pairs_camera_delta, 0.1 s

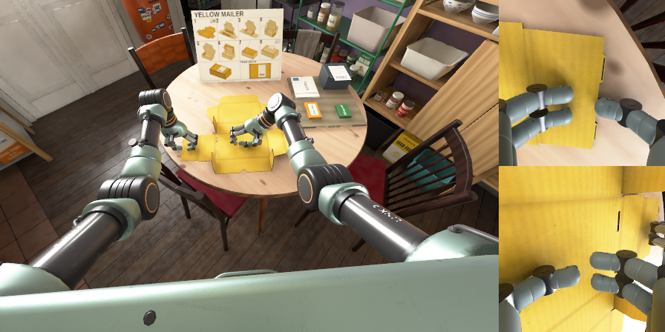R -48 -88 794, -65 45 61, -76 -31 -58, 9, tips 0 -10 126, 12 15 130, -12 15 130. L -254 -70 802, 12 53 84, -99 12 7, 19, tips 0 20 131, 12 -15 131, -12 -16 130. Base. Camera 1396, 0 -55 -84

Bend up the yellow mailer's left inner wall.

R: position x=-3 y=+9 z=+10 rotation rx=-0.6 ry=-1.4 rz=+0.3 grip=+16 thumb thumb_x=+0 thumb_y=-16 thumb_z=+8 index index_x=+0 index_y=+0 index_z=+0 middle middle_x=+0 middle_y=+0 middle_z=+0 | L: position x=+6 y=+0 z=+2 rotation rx=-0.2 ry=+0.5 rz=-0.1 grip=-15 thumb thumb_x=+0 thumb_y=-5 thumb_z=-1 index index_x=+0 index_y=+0 index_z=+0 middle middle_x=+0 middle_y=+0 middle_z=+0 | base forward=+0 left=+0 turn_left=+0.0
